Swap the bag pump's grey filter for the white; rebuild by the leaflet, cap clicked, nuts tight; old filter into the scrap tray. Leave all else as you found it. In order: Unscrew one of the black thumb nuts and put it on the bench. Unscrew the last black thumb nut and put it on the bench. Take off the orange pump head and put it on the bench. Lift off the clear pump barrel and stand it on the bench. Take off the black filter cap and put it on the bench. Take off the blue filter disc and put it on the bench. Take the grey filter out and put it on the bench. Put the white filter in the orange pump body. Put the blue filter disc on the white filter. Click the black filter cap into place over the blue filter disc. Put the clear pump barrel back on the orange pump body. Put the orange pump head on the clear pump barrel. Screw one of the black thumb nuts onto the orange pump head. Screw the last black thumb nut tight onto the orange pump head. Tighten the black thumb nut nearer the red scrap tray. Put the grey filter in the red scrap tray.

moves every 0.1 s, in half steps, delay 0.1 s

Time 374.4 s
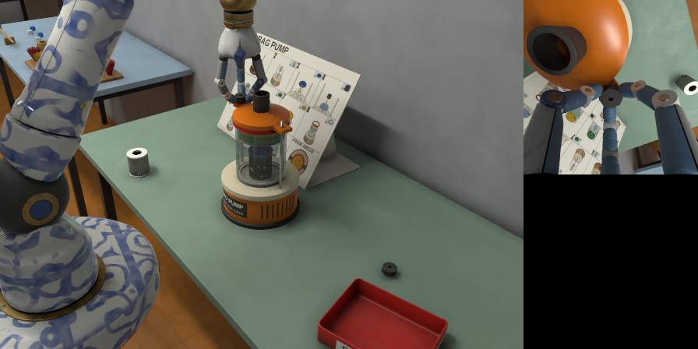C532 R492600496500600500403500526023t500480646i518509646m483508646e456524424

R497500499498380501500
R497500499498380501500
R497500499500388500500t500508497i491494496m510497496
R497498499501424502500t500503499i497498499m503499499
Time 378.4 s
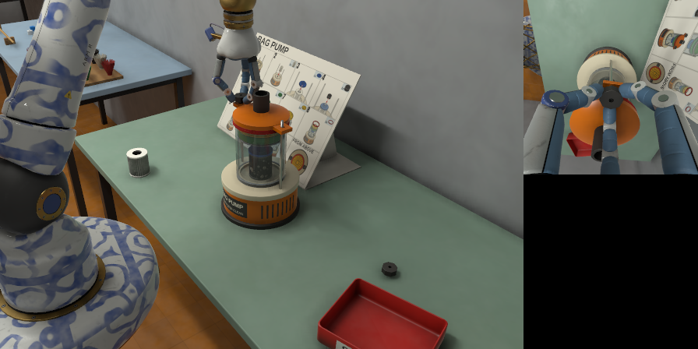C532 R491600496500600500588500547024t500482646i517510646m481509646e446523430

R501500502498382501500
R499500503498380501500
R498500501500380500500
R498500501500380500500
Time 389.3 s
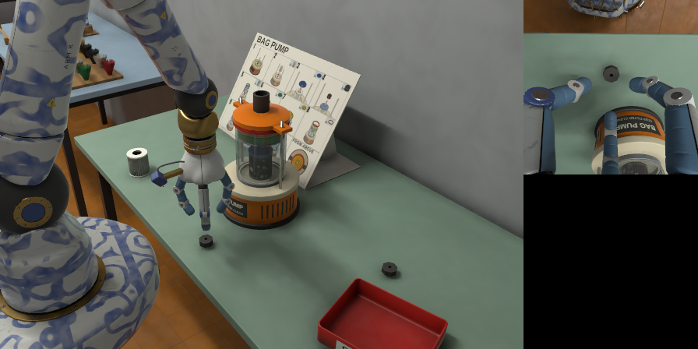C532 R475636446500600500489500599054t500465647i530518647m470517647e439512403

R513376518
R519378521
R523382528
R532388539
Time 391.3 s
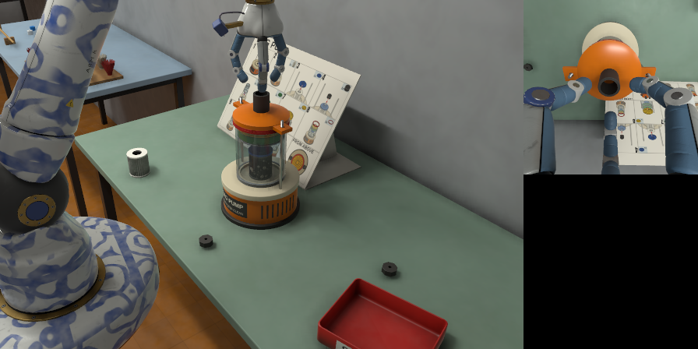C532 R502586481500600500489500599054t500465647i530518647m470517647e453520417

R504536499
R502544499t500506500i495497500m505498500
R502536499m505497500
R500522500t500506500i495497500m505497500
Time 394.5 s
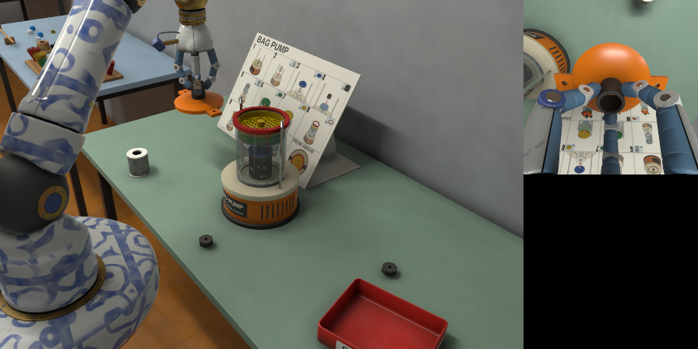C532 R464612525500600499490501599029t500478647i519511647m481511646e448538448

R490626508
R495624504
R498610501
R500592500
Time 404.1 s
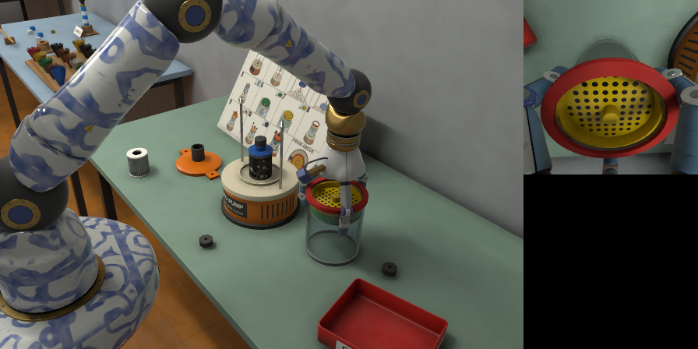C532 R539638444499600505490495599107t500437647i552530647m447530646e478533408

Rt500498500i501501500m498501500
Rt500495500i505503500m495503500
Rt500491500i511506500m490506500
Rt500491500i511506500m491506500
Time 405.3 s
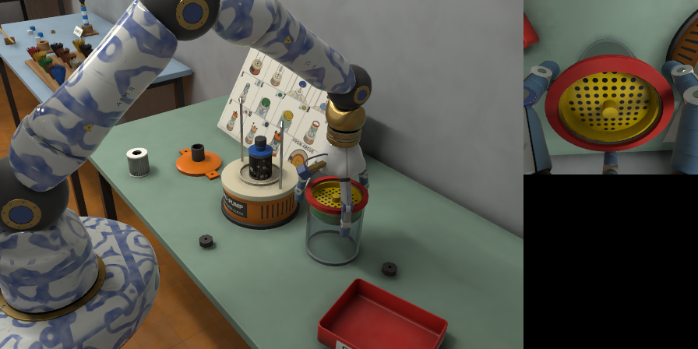C532 R539633444500600505490495599133t500426647i564537647m436537647e476531407

R494382507t500511500i492496500m508496500
R489374515t500513500i490494500m510494500
R475376529i490494500m510494500
R461386545t500505500i490494500m510494500
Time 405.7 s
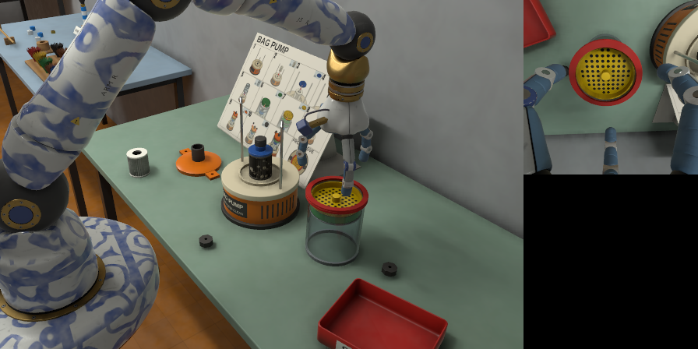C532 R537608446500600505490495599112t500437647i556532647m444532647e467524405

R441408565498500501500t500503500i490494500m511494500
R428436581496500501500t500504500i490494500m511494500
R415466592494500502500t500506500i490494500m511494500
R412488595t500508500i490494500m510494500
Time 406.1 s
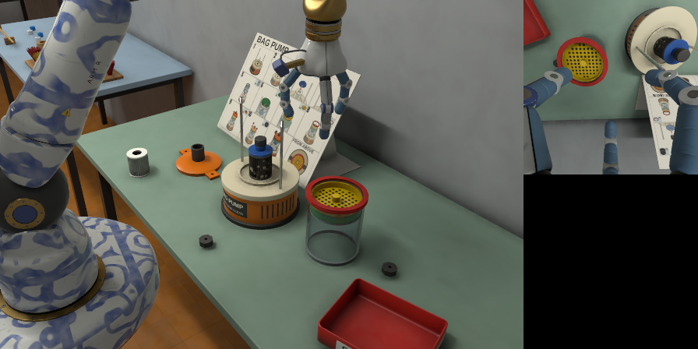C532 R524591459500600503490497599091t500442647i544526647m456525647e459520410

R412512595496500501500t500509500i490494500m510494500
R417534587496498500500t500509500i490494500m510494500
R439562564t500510500i489494500m510494500
R462578540t500512500i491495500m506497500
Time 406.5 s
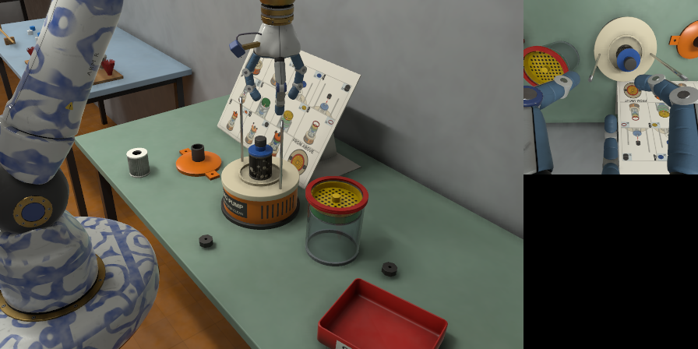C532 R506595478501600500490501599066t500453647i533519647m468519647e455520417

R483568517t500512500i495497500m505497500
R493544505t500512500i497498500m503498500
R499520498t500502499i496497499m504497499
Rt500506498i489494496m511494496
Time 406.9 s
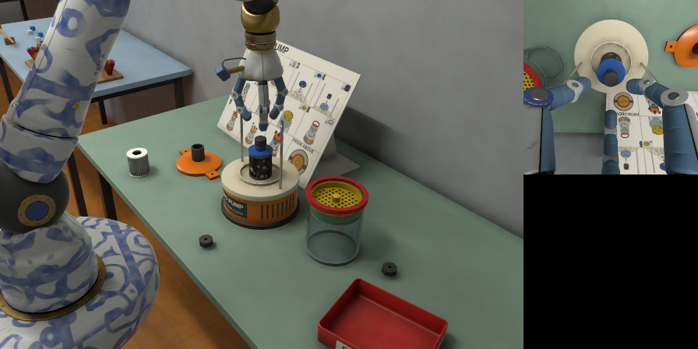C532 R502608481500600500490500599046t500467647i526515647m474515647e456522419

Rt500501500i499500500m501500500
Rt500507499i495497498m505497498
R500502500t500500501i506503502m495503502
R500510500t500501500
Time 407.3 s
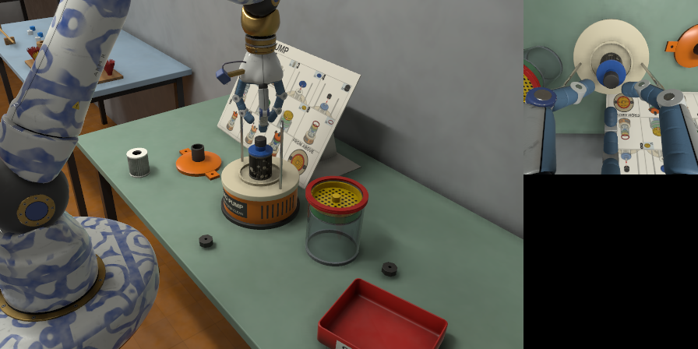C532 R503608481500600500490500599035t500471646i520512645m479512645e456522419

R498520501t500499501
R498536501
R497544499t500502500i497499500m503499500
R499538498t500505500i496498500m504498500
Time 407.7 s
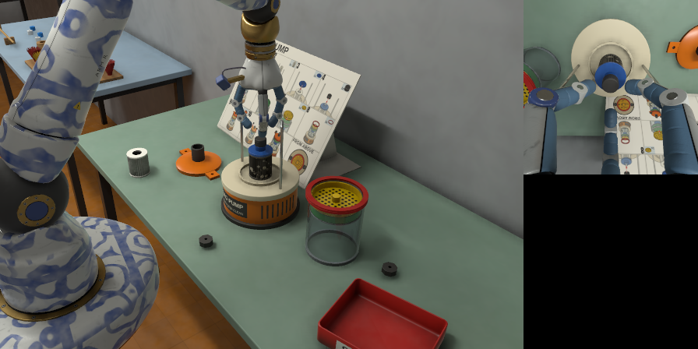C532 R502613481500600500490500599042t500471647i525514647m475514646e458523420

R499524498i496498500
R500510500t500504500i496498500m504497500
Rt500504500i496498500m504497500
Rt500504500i496497500m504498500
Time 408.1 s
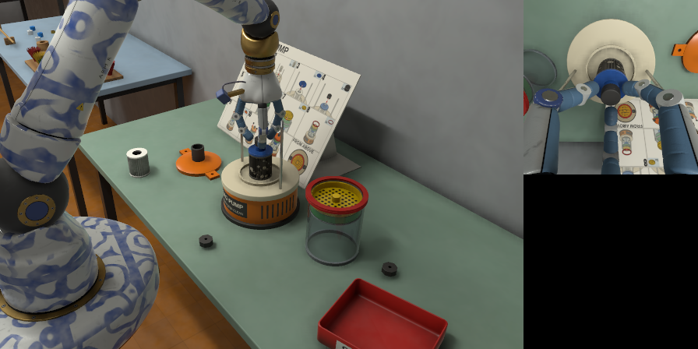C532 R502618481500600500490500599032t500476646i520512647m480512646e458524421

Rt500504500i496497500m504498500
Rt500504500i496497500m504498500
Rt500504500i495498500m504497500
Rt500503499i496498498m504498498
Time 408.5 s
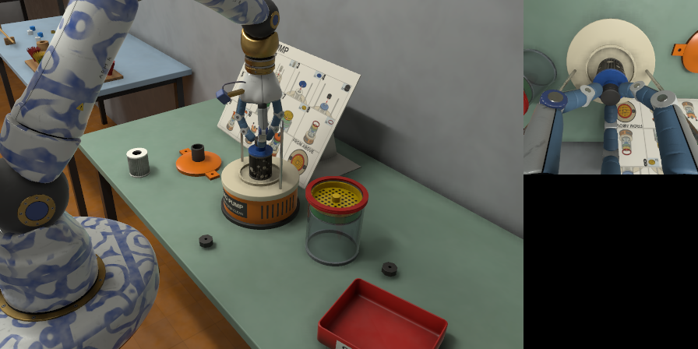C532 R502618481500600500490500599021t500481646i516509647m484509647e458524421

Rt500508496i488493494m512493494
Rt500514492i481489488m519489488
Rt500515492i480489487m520488487
Rm519488488
R500492500i481490488
R500482500i481490489
R500470500
R494466496
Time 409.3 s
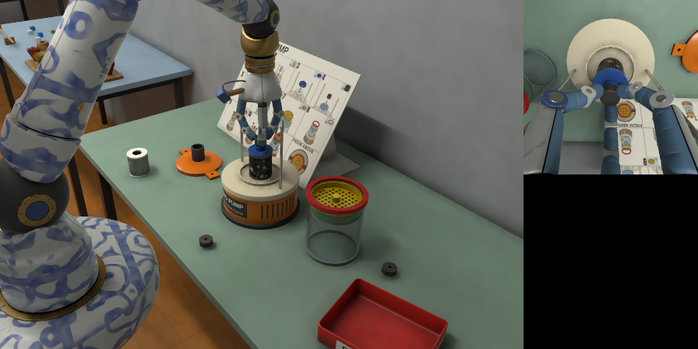C532 R502616481500600500490500599020t500481646i515508646m484509646e458523420

R480470486
R463478471
R451496454
R450518440
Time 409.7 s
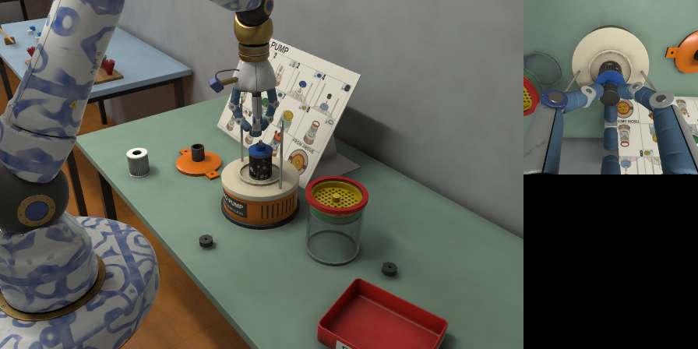C532 R497611477501600500490500599020t500481646i515508646m484509646e451518415

R464546428
R486568418
R503580418499500503500
R513584420
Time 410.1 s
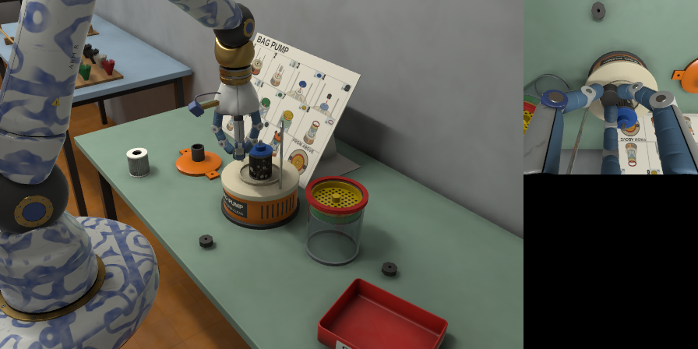C532 R491622462501600500490500599020t500481646i515508646m484509646e448515409

R518588423
R520588422
R520586422
R518584429
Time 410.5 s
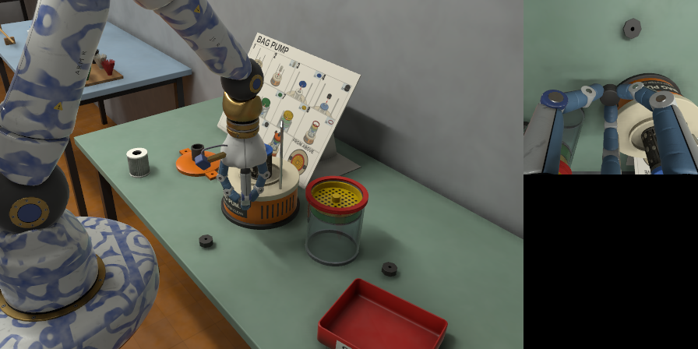C532 R495641445499600500490500599020t500481646i515508646m484509646e457519408

R513578448i483489489
R506566470
R501546487
R500526496t500511495i487493493m513492492
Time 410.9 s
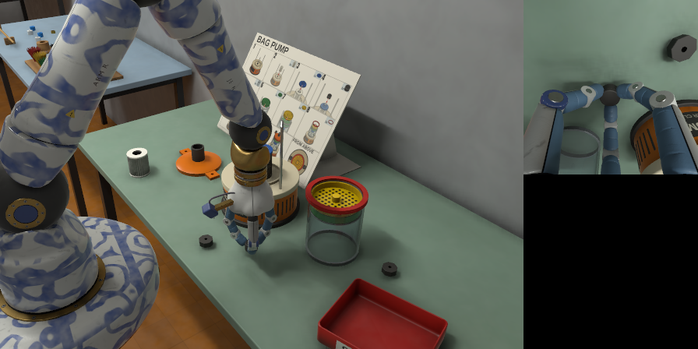C532 R498656436499600500490500599020t500481646i515508646m484509646e466525410

R500512500t500503498i496498498m504497498
Rt500499500i500501500m499500500
Rt500499500i501501500m499501500
Rt500498500i501501500m499501500
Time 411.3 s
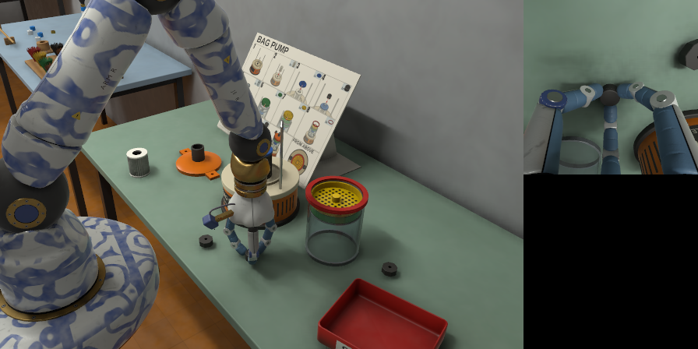C532 R498659436500600500490500599023t500480646i516509646m483509646e467525411

Rt500498500i502501500m499501500
Rt500494500i506503500m495503500
R500500500i506503500m495503500
Ri505503500
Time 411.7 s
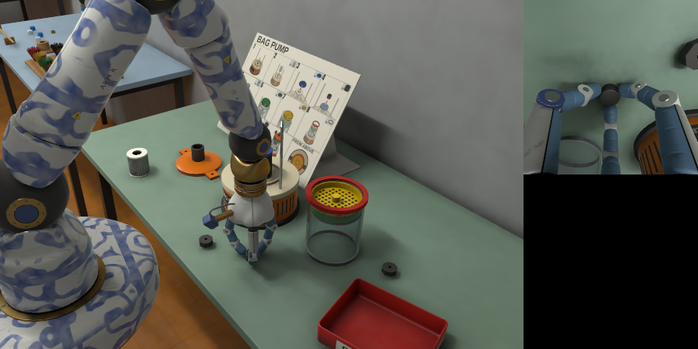C532 R498659436500600500490500599031t500476646i519511646m480511646e467525411

R500496500
R500482500
R501460502m501500500
R497428510t500504499i494497498m506497498
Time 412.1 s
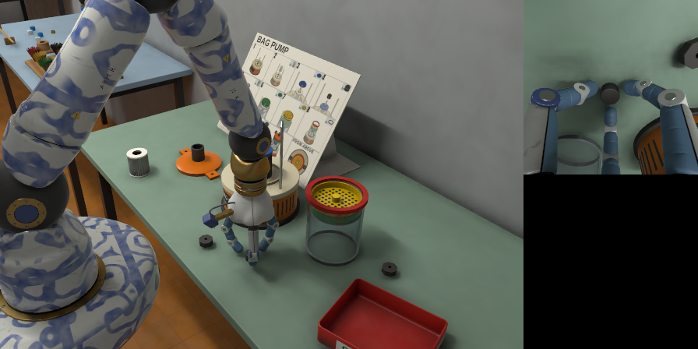C532 R498656436500600500490500599037t500473646i523513646m477513646e465523409

R495406526t500499500i500500501m501500500
R488398547t500505499i493496498m507496498
R483398568t500499501i502501501m497501501
R479404585
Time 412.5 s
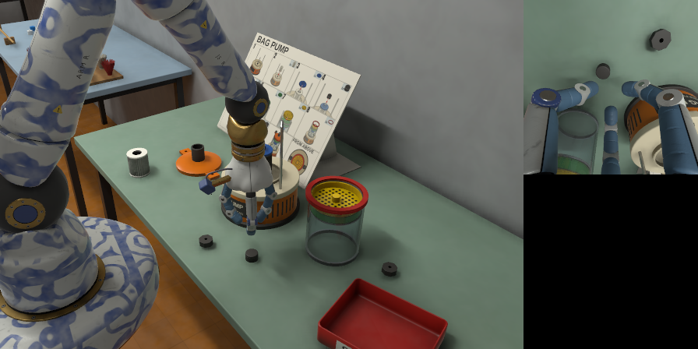C532 R496637443500600500490500599030t500476645i519511646m482511645e451516406

R477408592
R481412597
R490416598
R507428598
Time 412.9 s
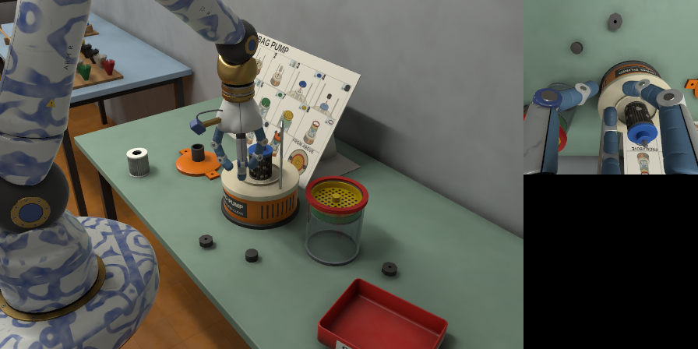C532 R492617461500600500490500599035t500474646i522513646m478512646e447515409

R528446590
R549474573
R557500553
R540518532
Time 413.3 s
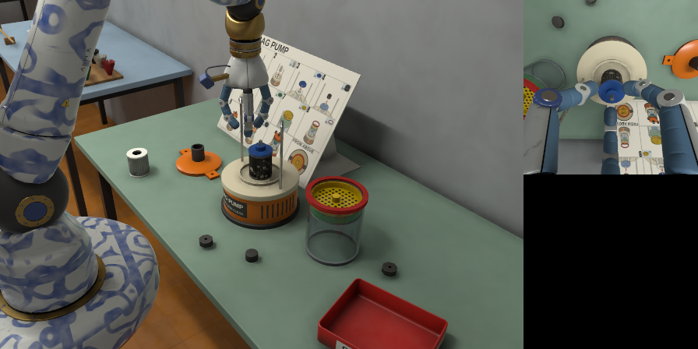C532 R498608478500600499490501599035t500474647i522513646m478513646e455521417

R520524514
R506514504
hold
R500502500
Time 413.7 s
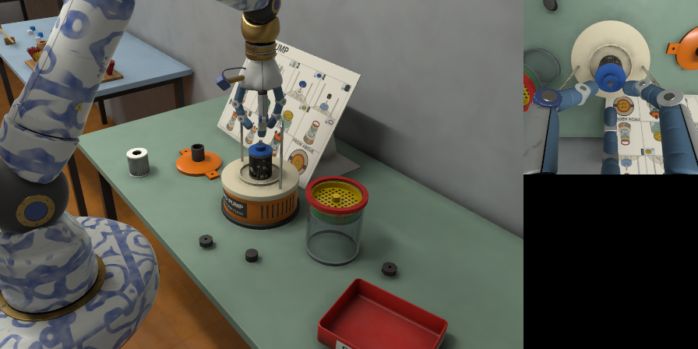C532 R502611481500600500490500599035t500474647i522513646m478513646e458523419

hold
R500502500
R500510500
R499524498
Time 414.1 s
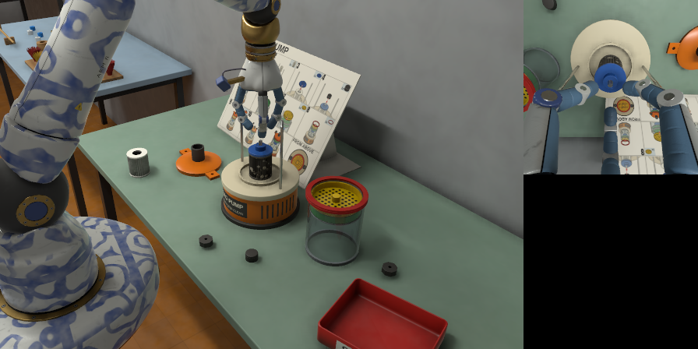C532 R502612481500600500490500599035t500474647i522513646m478513646e458523420

R499540498
R499546498t500504500i497498500m503499500
R500536500t500505500i496498500m504498500
R500524500t500505500i496498500m504498500
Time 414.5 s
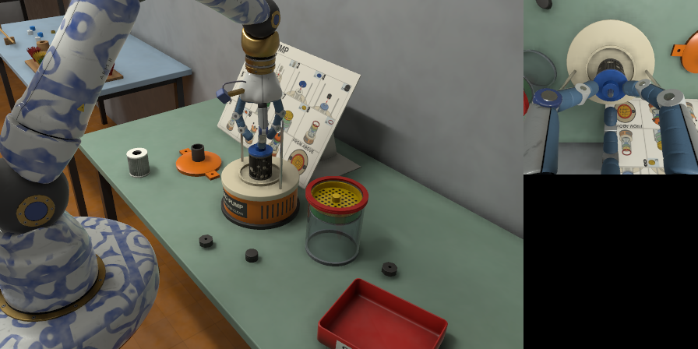C532 R502620481500600500490500599033t500476647i521512646m479512646e460525421

Rt500505500i496498500m504498500
R500502500t500505500i496498500m504498500
Rt500505500i496498500m504498500
Rt500503500i496498500m504498500
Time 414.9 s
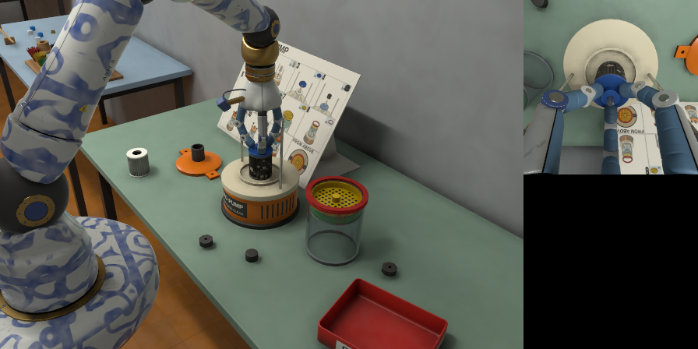C532 R502622481500600500490500599022t500482647i516510647m483510647e460525421

Rt500499500i496497500m499500500
Rt500504498i496497498m504497498
Rt500508496i492495495m509494495
Rt500513494i488493492m515492492
R500496500i488493493
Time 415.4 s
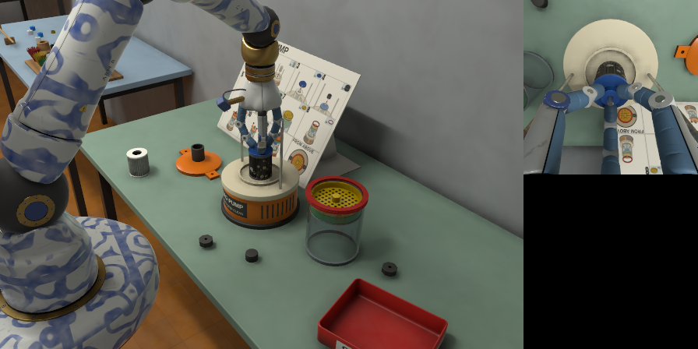C532 R502622481500600500490500599018t500483646i514508646m484509646e460525421

R500484500t500511495
R500468500
R500446500
R494434496
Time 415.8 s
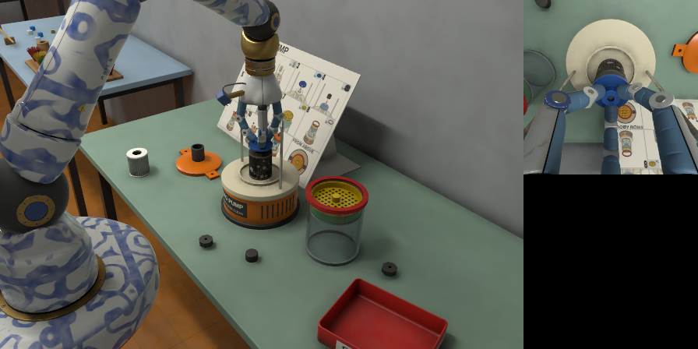C532 R502616481500600500490500599018t500484646i514509646m485509646e458523420

R479446484
R460472474
R440498467
R426520468
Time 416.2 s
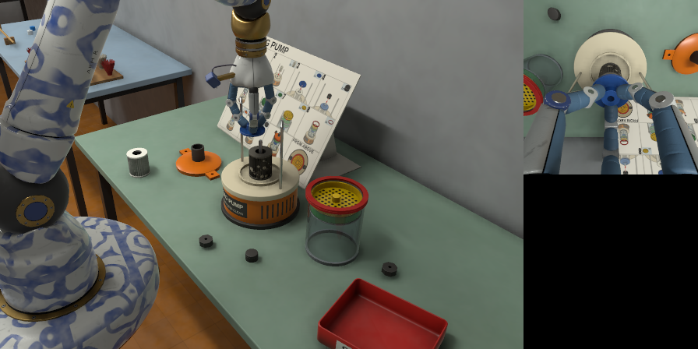C532 R495609477500600500490500599018t500484646i514509646m485509646e451518414

R415550485
R415574507
R422586521
R427590528
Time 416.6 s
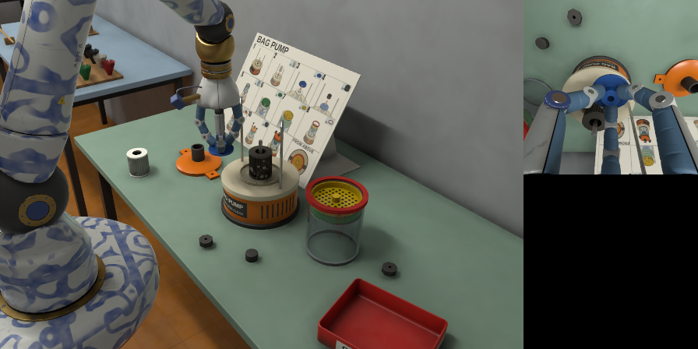C532 R477623476500600500490500599018t500484646i514509646m485509646e447517416

R430590531m512491493
R431592532
R430592531
R436590528
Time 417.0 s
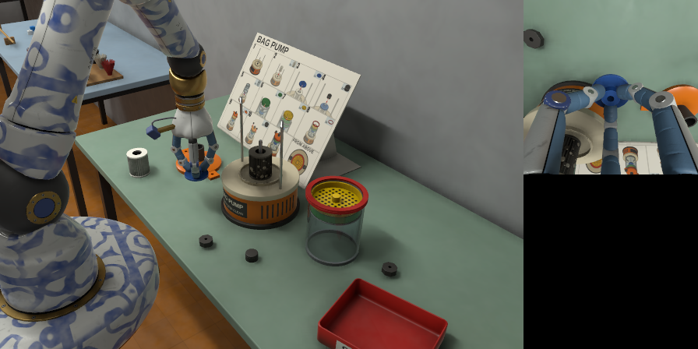C532 R463643483500600499490501599018t500484646i514509646m484509646e449523428

R452580520
R473566512
R489542504
R496524501t500507497i493495496m509495496
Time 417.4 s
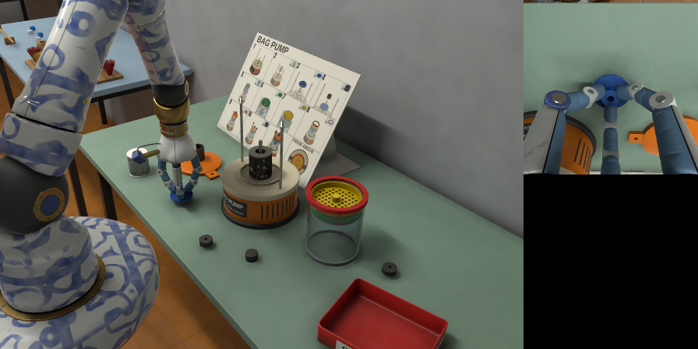C532 R456657486500600499490501599018t500484646i514509646m484509646e449529438

R500510500t500502499i498499499m502499499
R500504500t500499500i501500500m499500500
Rt500498500i501501500m499500500
Rt500498500i502501500m498501500
Rt500498500i502501500
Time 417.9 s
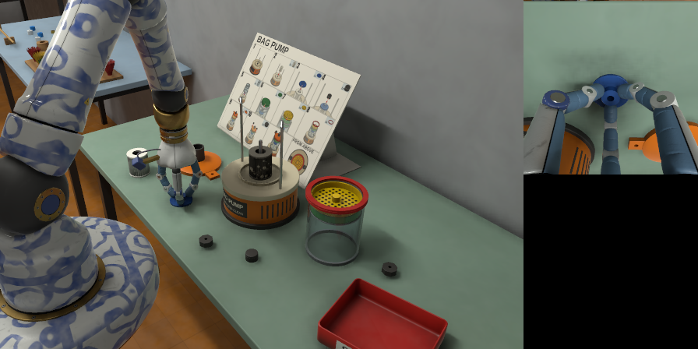C532 R456658486500600500490500599022t500481646i516510646m483510646e449530439

Rt500494500i505503500m495503500
Rm496502500
Ri504502500m497502500
hold
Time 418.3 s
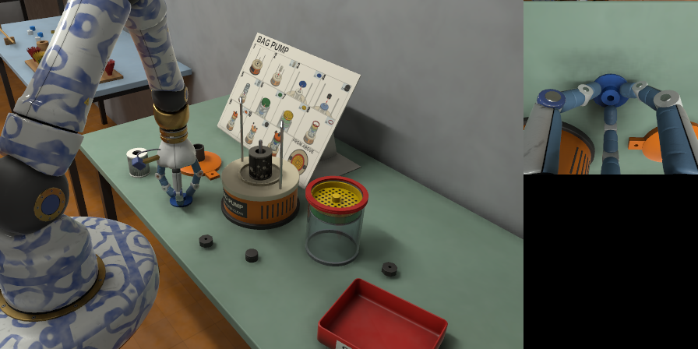C532 R456658486500600500490500599032t500476646i520512646m479512646e449530439

R500494500t500495500i505502500m496502500
R500482500t500490500i509505500m492505500
R502460499t500485500i513507500m487508500
R502434499t500485500i514508500m487508500
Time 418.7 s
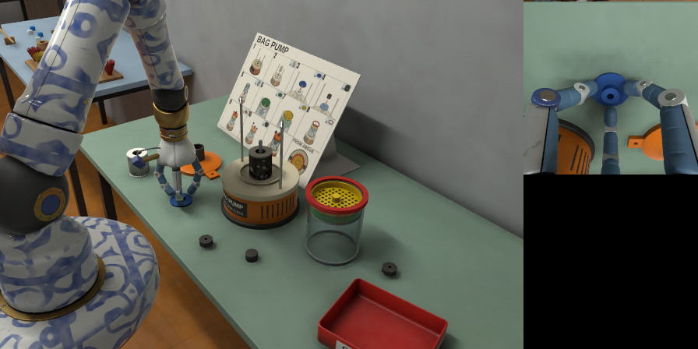C532 R456656486500600500490500599045t500469647i526515646m474515646e448528436

R506410498
R509392496m495503500
R519386493
R532384488
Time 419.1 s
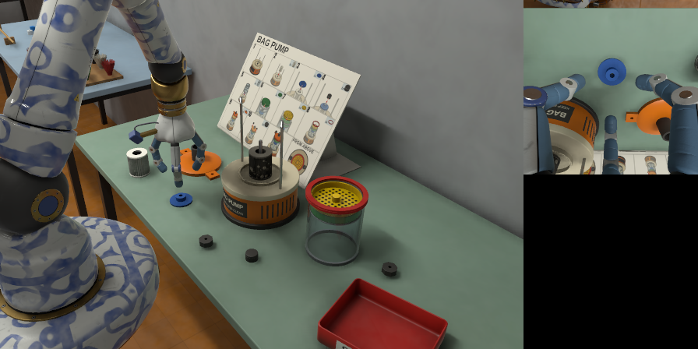C532 R457636485500600500490500599071t500456647i537522646m463522646e444519424

R547396478
R569418468
R590444460
R606468458
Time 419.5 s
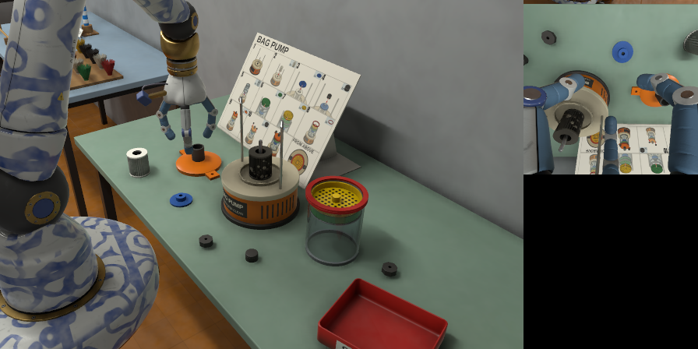C532 R468616480500600500489500599072t500456647i538522646m462522646e442514413

R612486468
R614494489
R602498510
R583504528
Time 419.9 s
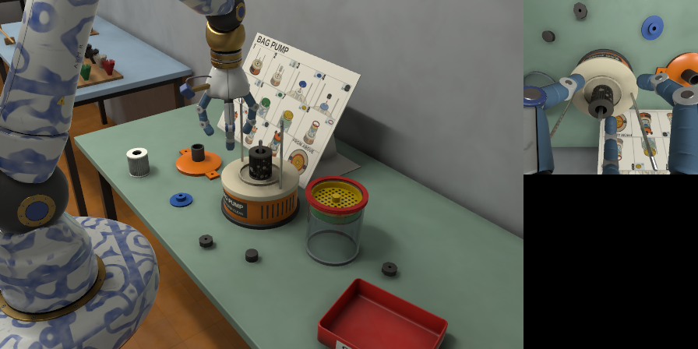C532 R492613476499600500489500599072t500456647i538522646m462522646e452519415

R557512532
R532520522
R512520510
R501512504
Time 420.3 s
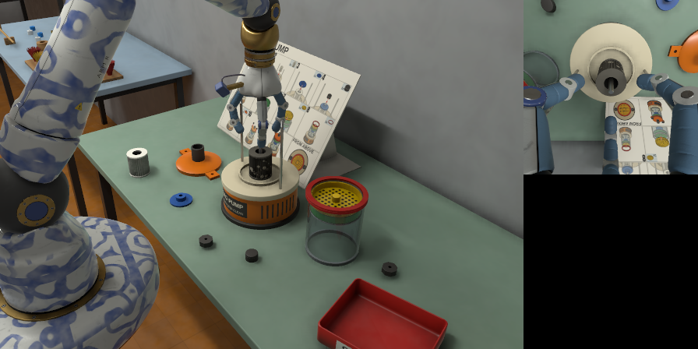C532 R502616481499600499490500599072t500456647i538522646m462522646e459524420

hold
hold
hold
R500510500
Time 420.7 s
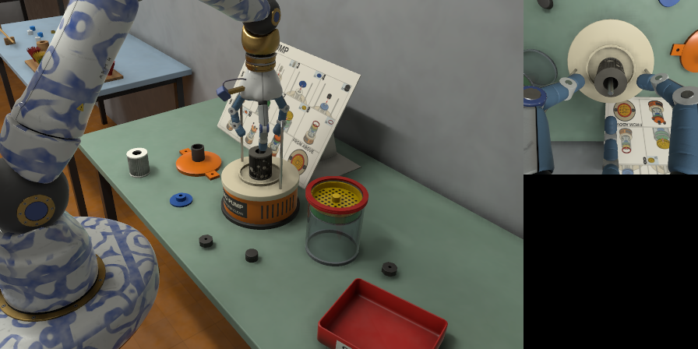C532 R502616481500600500490500599072t500456647i538522646m462522646e459524420

R500522500
R500540500
R498552501t500503500i498499500m502499500
R497546499t500505500i496498500m504498500
